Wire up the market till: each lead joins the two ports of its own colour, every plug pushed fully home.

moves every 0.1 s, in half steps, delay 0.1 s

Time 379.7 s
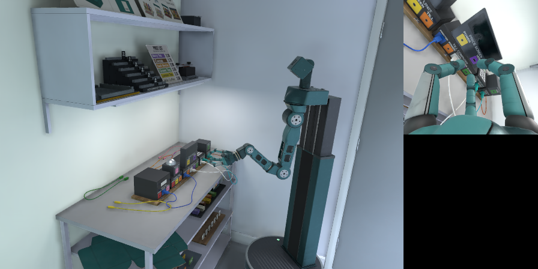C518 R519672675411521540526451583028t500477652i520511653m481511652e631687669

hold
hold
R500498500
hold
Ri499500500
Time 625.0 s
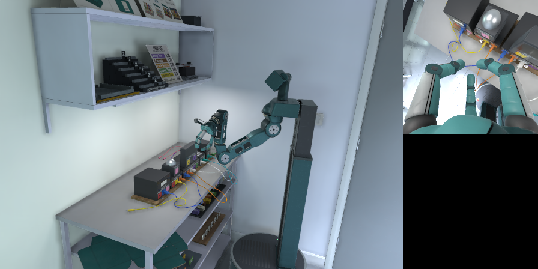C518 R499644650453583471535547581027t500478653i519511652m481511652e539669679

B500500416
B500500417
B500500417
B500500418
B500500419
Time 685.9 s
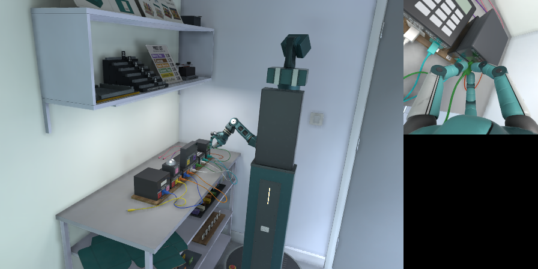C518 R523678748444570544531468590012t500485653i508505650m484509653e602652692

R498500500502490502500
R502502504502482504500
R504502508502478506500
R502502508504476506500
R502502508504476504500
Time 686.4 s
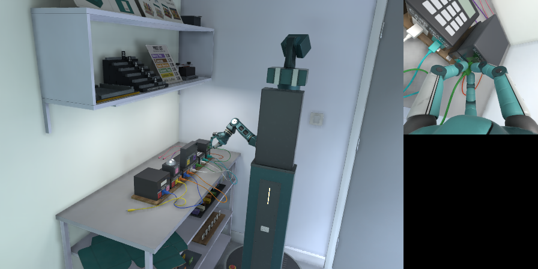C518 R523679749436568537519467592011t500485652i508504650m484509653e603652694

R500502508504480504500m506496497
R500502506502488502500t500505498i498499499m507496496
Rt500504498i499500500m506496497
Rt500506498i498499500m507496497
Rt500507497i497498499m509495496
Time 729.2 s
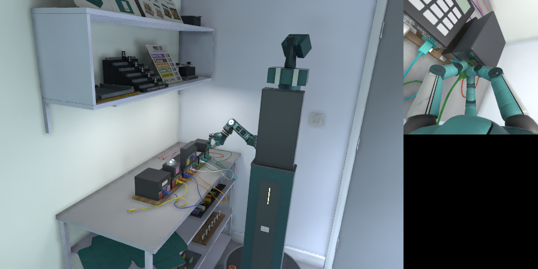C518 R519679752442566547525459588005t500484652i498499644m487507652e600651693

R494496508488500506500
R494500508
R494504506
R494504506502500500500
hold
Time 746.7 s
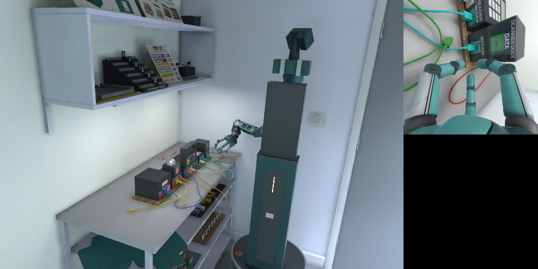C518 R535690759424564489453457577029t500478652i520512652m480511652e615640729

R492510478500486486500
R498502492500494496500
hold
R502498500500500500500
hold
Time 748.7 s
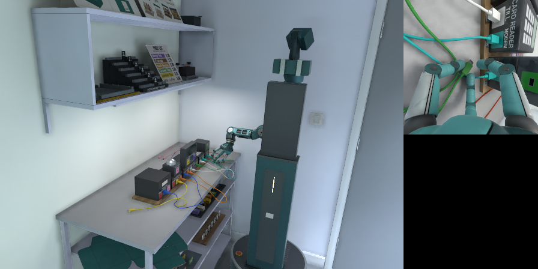C518 R530703744431571486445461574026t500478652i519511652m483510651e610640725

hold
Rm495503502
hold
Rm495503502
R500504500498498504500m495503502
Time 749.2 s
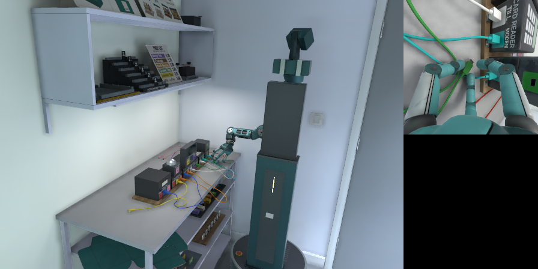C518 R530704744431571486445461574026t500478652i519511652m482510652e610640725

R500506502494494510500m495503502
R500506504490490514500t500500501
R500508504488488516500m494503502
R498508504492490512500
R498508502496496506500t500502500i499499500m498501501
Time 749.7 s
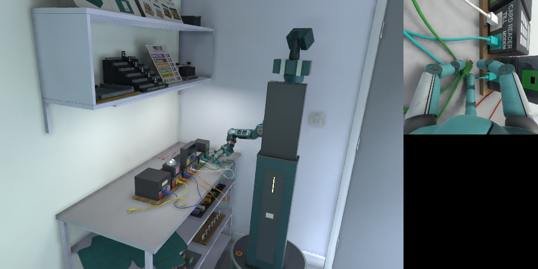C518 R530704744426563477444460572026t500479652i519511652m482510652e609638729

Rt500505500i496498500m502499501
R498508500m503499501
Rt500504500i496498500m503498501
Rt500499500i496498500m498501500
Rt500503499i497498499m504498498
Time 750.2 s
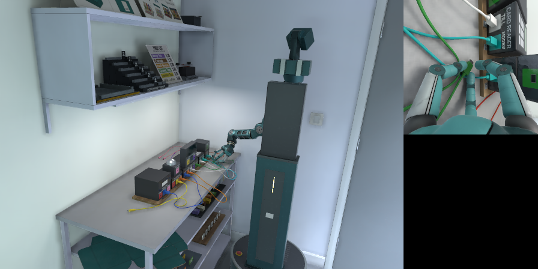C518 R530705744424560474444460572018t500483652i516509652m485509653e608638731

Rt500507497i493496496m508495496
Rt500510496i491495495m512493495
hold
hold
R500504500
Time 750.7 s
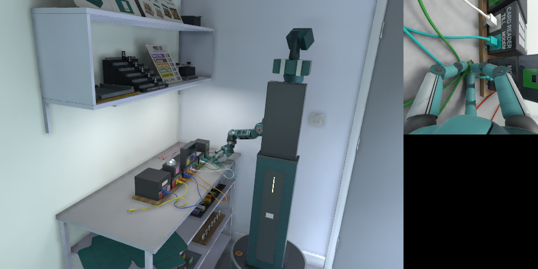C518 R530705744424560474444460572009t500484652i506504648m486508652e608637731

hold
R500506500
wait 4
R500500500
R500494500
R500484500
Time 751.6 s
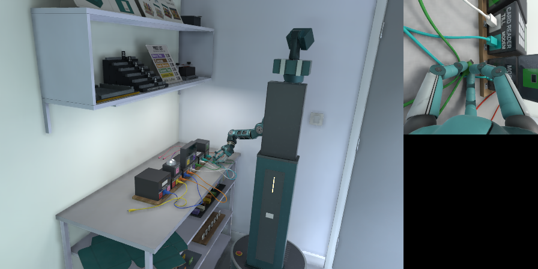C518 R530705745424560474444460572008t500484652i505503647m486508652e608638731

R498470500500498500500
R498456500
R500448500
R500466498
R500488500
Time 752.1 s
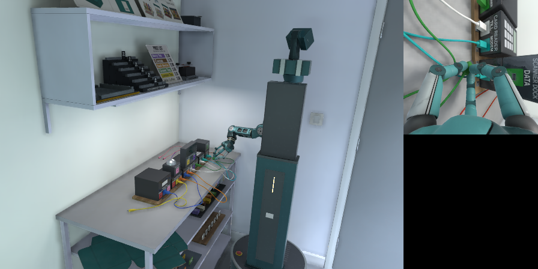C518 R530696744425561474443460572008t500484652i505503647m486508652e610639729

hold
hold
R510474502500514502500
R524450506500530502500
R538456515502534500500
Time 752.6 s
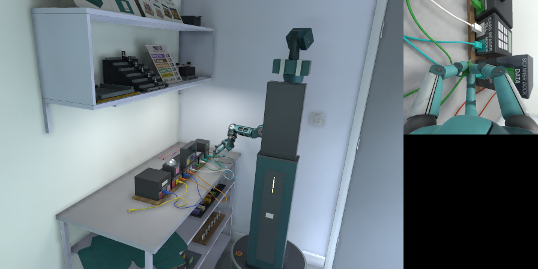C518 R531690745423560479449460576008t500484652i505503647m486508652e616643724

R544474529502534500500
R543488539502536500500
R543494543504536498500
R543496541504534496500
R539496537504532498500
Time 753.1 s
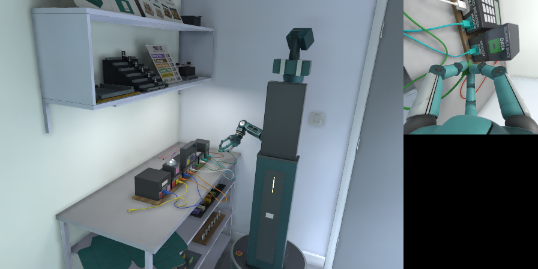C518 R542685754421561505473458587008t500484652i505503647m486508652e626646717

R526496522502520500500
hold
hold
hold
hold
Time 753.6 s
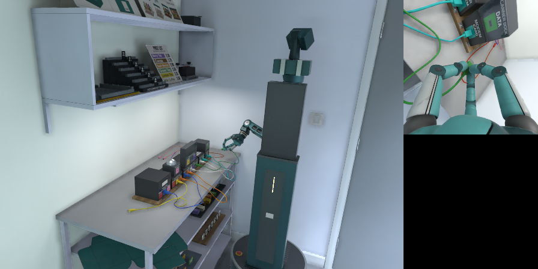C518 R547684759423562518486457589008t500484652i505503647m486508652e630647713

B499500500
B491500500
B478500500
B463500501
R494498490502502498500 B452500501
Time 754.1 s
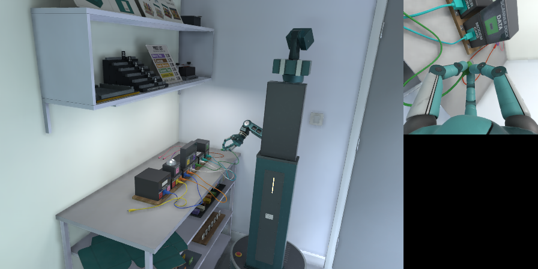C518 R546685757423561517486457589008t500484652i505503647m486508652e628647710

R494498490 B446500501
R498500494 B446500501
B452500501
B463500501
B477500500
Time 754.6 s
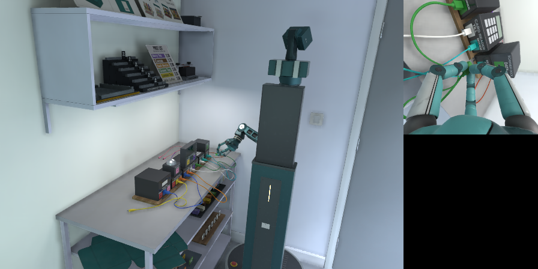C518 R534684729424562518486456589008t500484652i505503647m486508652e617647684

hold
hold
hold
hold
hold
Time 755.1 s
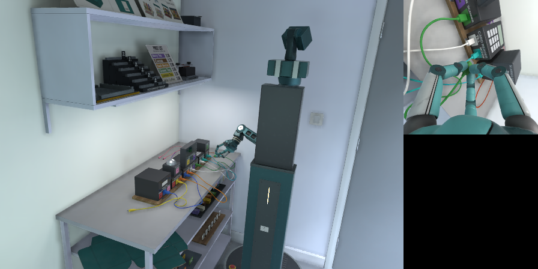C518 R532685725424562518486457589008t500484652i505503647m486508652e615647679

hold
hold
hold
hold
R498494522498514502500
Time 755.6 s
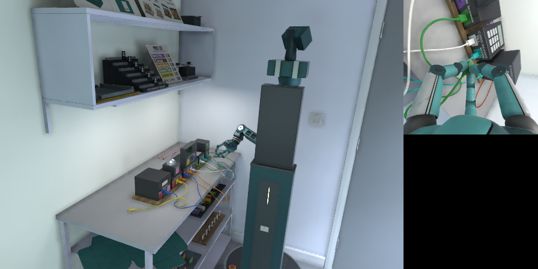C518 R532685725424562518486457589008t500484652i505503647m486508652e615647679

R493488542496528506500
R491486548496534506500
R491486548496534506500
R489486550494534506500
R487486554494534506500
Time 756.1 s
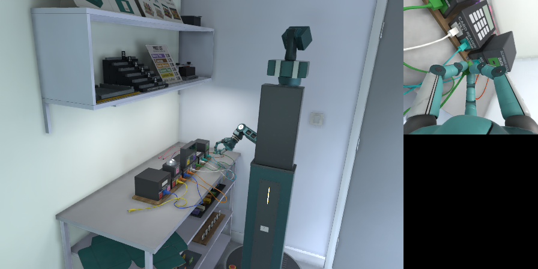C518 R530681736428560536512460591008t500484652i505503647m486508652e614647681

R479486556496534506500
R473488554496532506500
R479492534498520506500
hold
hold
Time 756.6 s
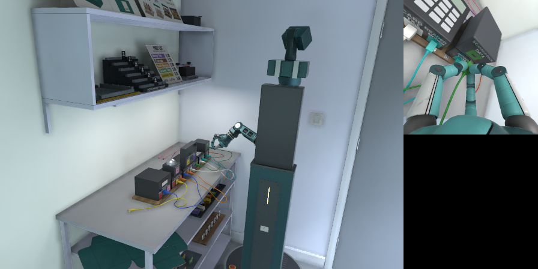C518 R525679749436558550536465586008t500484652i505503647m486508652e610646684

hold
hold
hold
R490500504500504496500
R480498508500506492500
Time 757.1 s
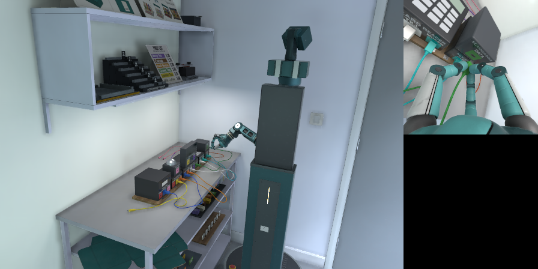C518 R525679749436558551537465586008t500484652i505503647m486508652e610646684

R482498508500504494500
R490500504
R496498502
R498498500
R498500498
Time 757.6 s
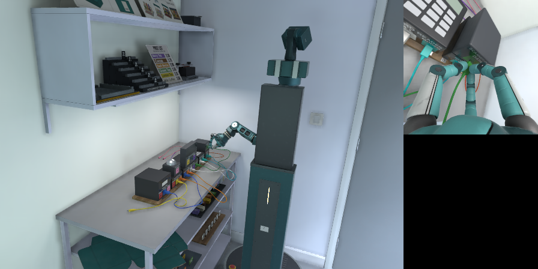C518 R522678750440560553538463585008t500484652i505503647m486508652e607645686

hold
R498502502502492502500
R500502506502482504500
R502502508502478506500
R502502508504476506500
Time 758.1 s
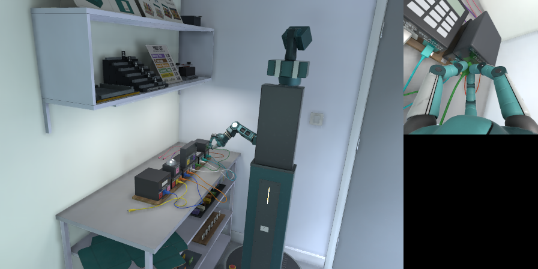C518 R521679750436559549533463587008t500484652i505503647m486508652e607644688

R500502510504476506500
R500502510502478504500
R498502506502486502500
hold
hold
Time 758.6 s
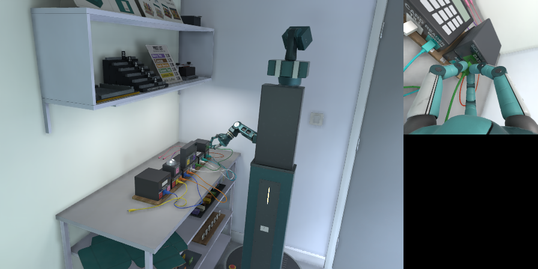C518 R522679752425555537517462591008t500484652i505503647m486508652e606643693

hold
hold
hold
hold
R494502502
R494504502498500502500t500514494i495497497m516491491
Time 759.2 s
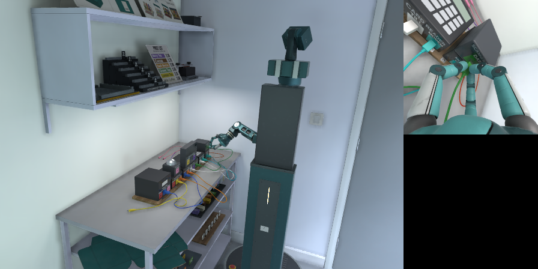C518 R522679752425555537517462591008t500484652i505503647m486508652e606643693

R494500502494500504500t500516492i492495494m520489488
R494496502490500504500t500516492
R494494504492500504500m520488487
R496496506500500502500i499499500
R496500506508500498500
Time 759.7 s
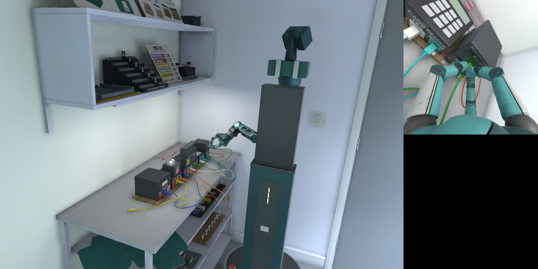C518 R522679752423555534518467593006t500485652i497498642m487508652e606642694

R496502506514500494500
R494504504516502494500
R492504502514502494500
R490502502506500498500
R490498502498500502500
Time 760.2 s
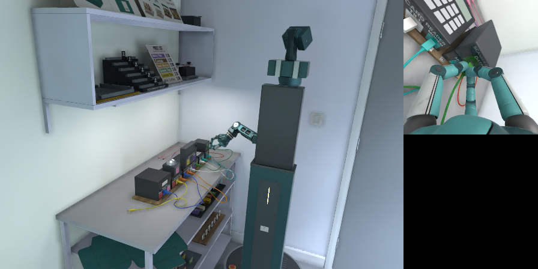C518 R521679752426554540516457589005t500485652i498499643m487508652e606643692

R492494506492500504500
R494494510488500506500
R494498510
R494502506500502502500
R492502506504502500500
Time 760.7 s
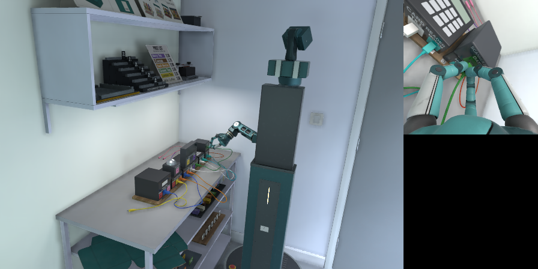C518 R521679752424555536517463591005t500485652i498499643m487508652e605642694

R492502506
hold
hold
R494500508500496500500t500516492i499499499m519489489
R494500508500494502500
R494502508502496502500
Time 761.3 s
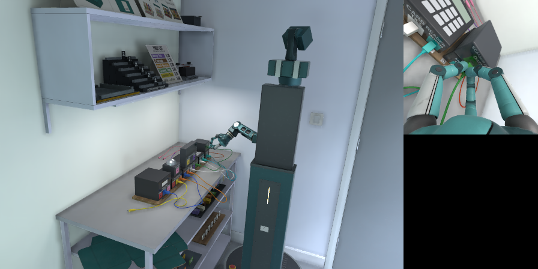C518 R521679752424555536516462591005t500485652i498499643m487508652e605642694

R492504508500498500500
R492502506496500502500
R490498504494500504500
R490496506496500504500
R492494510
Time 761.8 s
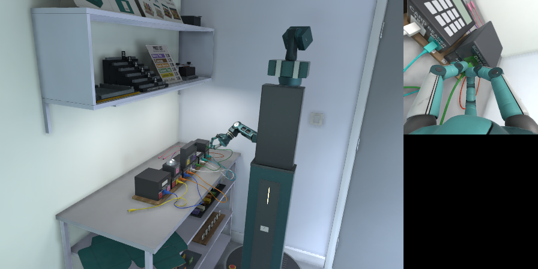C518 R521679752423555532514465593005t500485652i497498643m487508652e605642695

R492498510506500498500
R492502510510502496500
R490504506512502496500
R488504504512500496500
R488502504506500500500
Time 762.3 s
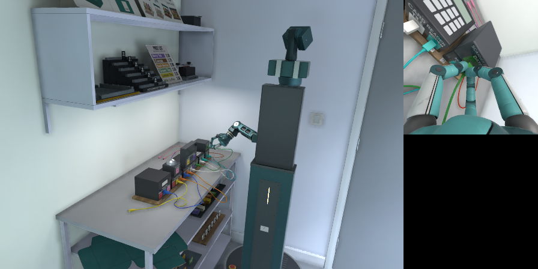C518 R521679752424555535513460591006t500485652i497498643m487508652e605642694

R488498504500502502500
R488496508494502504500
R490494510492500506500
R490498510
R490504508500500500500
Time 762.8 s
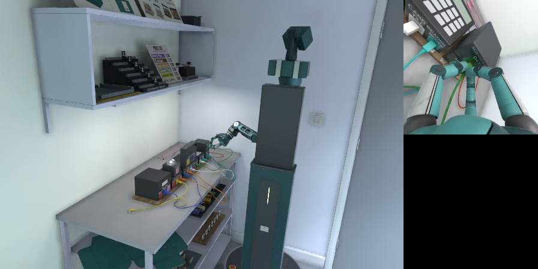C518 R521679752423555534514462592006t500485652i497498643m487508652e605642695

hold
hold
hold
R496502502500500500500
hold
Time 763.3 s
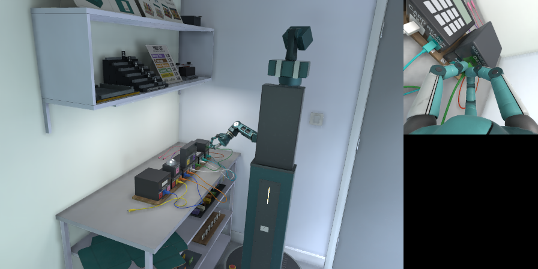C518 R521679752424555534513463592006t500485652i497498642m487508652e605642695

hold
hold
hold
R498500500500500500500
hold
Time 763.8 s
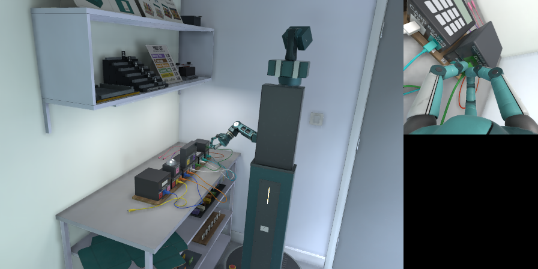C518 R522679752424555533513463592006t500485652i497498642m486508652e605642695

R498502502
hold
hold
R500500500
hold
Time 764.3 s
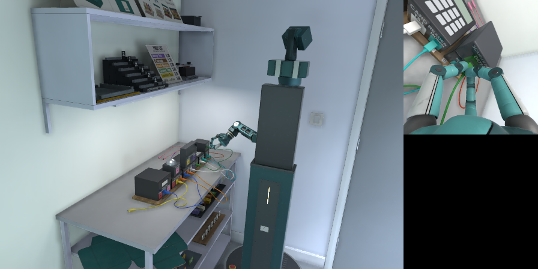C518 R522679752424555533513463592006t500485652i497498642m486508652e605642695

hold
hold
Rt500520489i495498496m524486484
Rt500527483i488494489m532482474
R496500502t500528482i487493488m534481473
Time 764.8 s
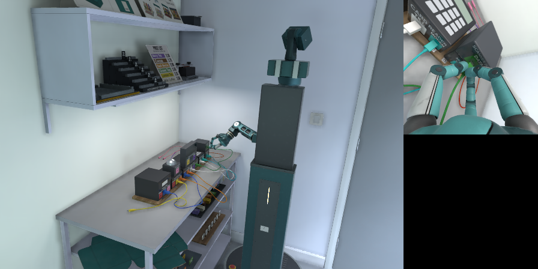C518 R522679752424555533513463592006t500485652i497498642m486508652e605642694

R488500506i488494490
R482500512502502502500i491496493m534480472
R484500510t500525484i498499499m531482474
Rt500524485i502501504m530483476
Rt500523486i504502504m528484477
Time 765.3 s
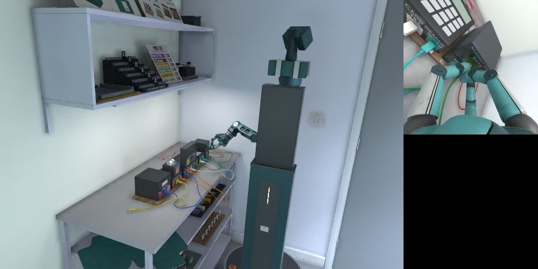C518 R520679753424555534514463592010t500488651i487492633m489506651e604642695

Rt500521487i504502504m527484479
R492498504502500502500t500519488i504502503m525486481
Rt500519489i503502502m524486482
Rm524486483
R496500502m524486482
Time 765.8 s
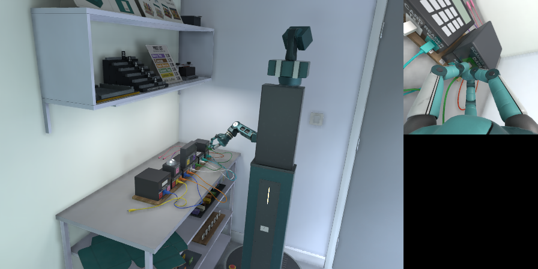C518 R520680753424555534514462592007t500488651i491495638m489506651e604642695

R504500502t500520488i500500501m525485481
R512502498
R520502492
R528504494496498492500t500519489i501501501m523487483
R534510501492498482500t500518489i502501501m522487484
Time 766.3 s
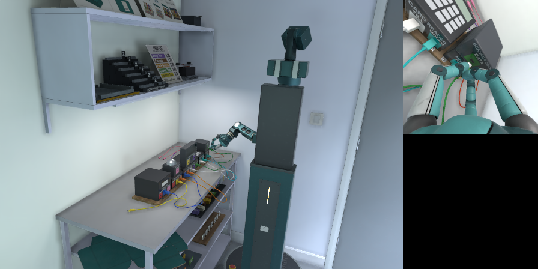C518 R523680752424555534514462592007t500487651i491495638m490506651e606643694

R532522513490498476500t500517490i503502502m521488485
R526536524490496474500i504502503m520489486
R520542528490496474500i503502502m520488485
R514542524488496474500t500518490i502501502m521488485
R508542516488496474500t500519489i501501501m522488484
